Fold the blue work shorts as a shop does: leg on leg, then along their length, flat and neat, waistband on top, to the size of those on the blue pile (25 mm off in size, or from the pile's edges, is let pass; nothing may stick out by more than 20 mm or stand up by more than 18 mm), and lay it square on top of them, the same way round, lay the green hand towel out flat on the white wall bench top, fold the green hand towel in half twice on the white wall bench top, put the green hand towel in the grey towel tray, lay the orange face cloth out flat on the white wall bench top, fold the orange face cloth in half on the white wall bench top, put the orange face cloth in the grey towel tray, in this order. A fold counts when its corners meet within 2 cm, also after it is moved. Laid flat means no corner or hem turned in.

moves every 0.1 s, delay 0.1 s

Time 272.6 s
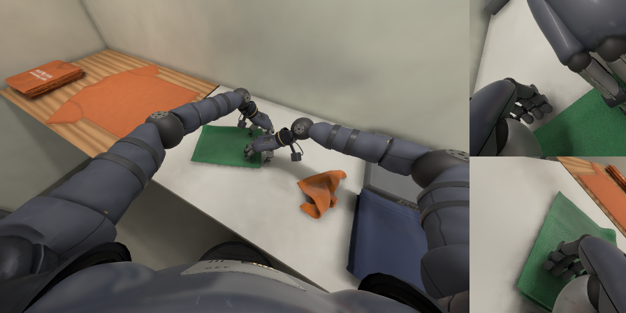C554 R523636343489599501401489513056t515512624i521581625m504582625r488580622l473582610e609570292 L528636378496599514401494513056t515489624i521418625m504418625r488420622l473418610e455571321 E506554

R497503501500500500500t502531493i499483497m500491498r500497500l500497500 L496504501t502468493i500517498m500509498r500503500
R497502501t502525493i499484497m500490498r500495500l500495500 L495504501t503470492i500518497m500510498r500504500l500503500
R498501500500500501500t501513497m500492500r500493500l500493500 L496503500t502476492i499516497m501511498r500507500l500506500
R498501500t500503500i500493499m500493500r500492500l500492500 L497502501t501489497i500510498m501509499r500509500l500509500
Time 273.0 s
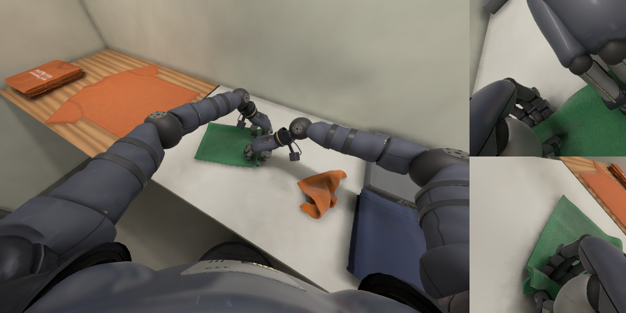C554 R522636344490600501401490513014t517541618i520567623m504573623r488574622l472576610e608571292 L527636378496599514401494513012t517459618i521434623m504428623r488425622l473423610e454571321 E506554

R498502500500500501500t500496503i500497501m500496501r500493500l500493500 L497502501501500501500t500500502i500506500m500506501r500509500l500509500
R497503500500500501500t500495503r500494500l500494500 L497502501t500503502i500504500m500502501r500505500l500505500
R497503500500500501500t499494503m500499501r500495500l500495500 L496503501500500501500t499509504i500500501m500499502r499500500l500500499
R497502500500500501500t499497502m500498501r500496500l500496500 L495504501t498514504i500498501r500498500
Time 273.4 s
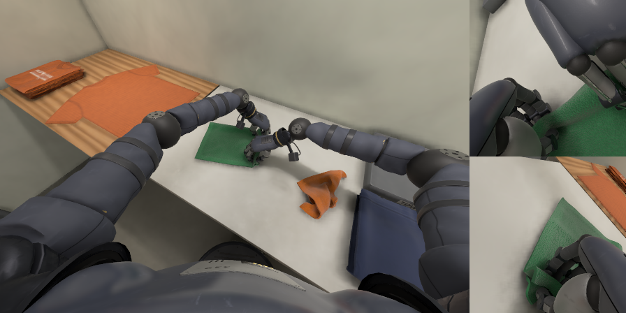C554 R521636344488599501402488513012t516538621i520562623m504567624r488566622l472568610e608571292 L526636379495599515401493513008t517459620i521436624m504434624r488434622l473432610e453571322 E506554

R498503501500500502500t499496501m500499501r500496500l500497500 L495504502500500502500t498515504i500497501m500498501l500498500
R497503501500500502500t500503499i500498500m500498500l500497500 L494504502t499506502r500504500l500504500
R497503501500500502500t501506498i500496500m500497500r500497500 L494504502500500502500t500495499i500503499m500502499
R497503501500500502500t502515495i500492498m500496499 L494505502500500502500t502482495i500510498m500505499
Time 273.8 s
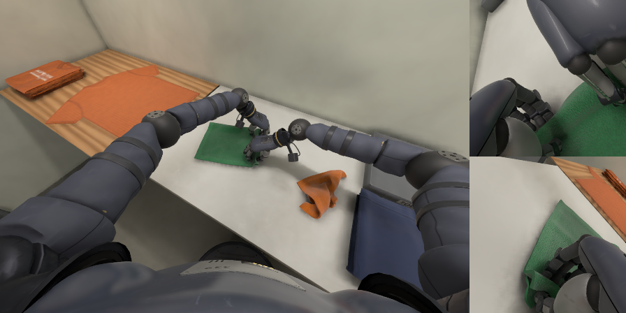C554 R520636344486599502402485513011t516536622i520561623m504564624r488562622l472564610e607573292 L525636379494599515401492513021t515469623i521432625m504432625r487434622l472432609e452570322 E506554

R497503501500500503500t503522491i500489496m500494498l500499500 L495505501500500502500t503472488i500516495m500508497
R497503501500500503500t503523489i500487495m500493498r500499500l500498500 L496503501500500503500t504473488i500515496m500508498r500501500
R498502501500500503500t503523488r500499500 L496503501500500503500i499513496m500507498r500502500l500502500
R498502500500500504500t503523488i499486495m501493498r500498500l500498500 L497503501500500503500t503479490i499514496
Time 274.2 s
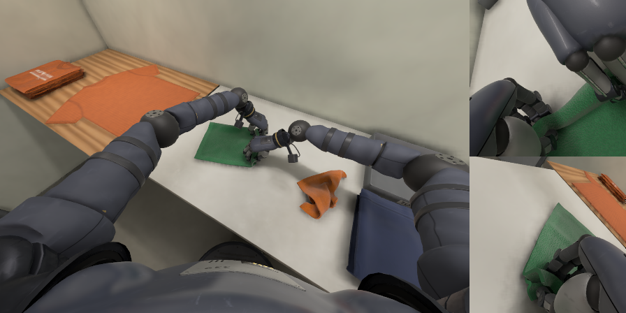C554 R519636344481598502403481513003t516542621i521559623m504561623r488559621l472562610e607575291 L524636379491598515401489513003t516456620i521438624m504438624r487437622l473435609e452570322 E506554

R498503500501500505500t503523488i499485495m501493498l500498500 L496504501501500503500t503478489i499515495m500507498r500503500l500503500
R498503501501500504500t503524488i499484495m501492498r500498500l500498500 L496504501501500503500i500516495m500508498r500503500l500503500
R499503501500500503500 Lt503477488i499517494
Rt503525487i500483493m500492497r500498500l501498500 L496504501i499517494r500502500l500502500
